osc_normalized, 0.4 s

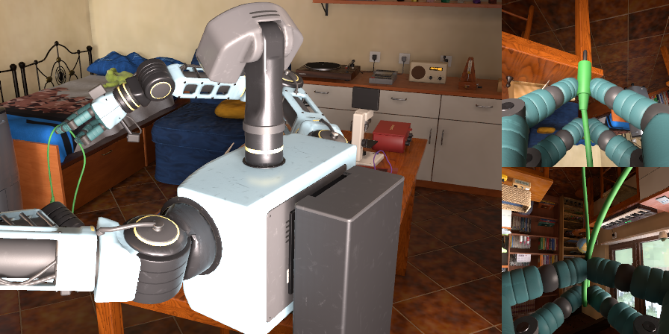R 557 11 1290, 61 61 -50, -71 71 0, 0, tips 19 -5 109, 19 7 109, -19 7 129, -19 -6 129. L 478 83 1031, 48 -43 -77, 71 71 4, 5, tips 19 9 131, 19 -12 131, -19 -5 130, -19 6 130. Base. Camera -421 693 1650, 55 -75 -36, -81 -59 0

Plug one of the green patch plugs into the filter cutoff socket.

[-0.017, 0.000, 0.008, 0.000, 0.000, 0.000, 1.00, 0.000, 0.000, 0.000, 0.000, 0.000, 0.000, 0.000, 0.000, 0.000, 0.000, 0.000, 0.000, -0.015, 0.002, 0.005, 0.000, 0.000, 0.000, 1.00, 0.000, 0.000, 0.000, 0.000, 0.000, 0.000, 0.000, 0.000, 0.000, 0.000, 0.000, 0.000, -0.372, -0.165, 0.120]
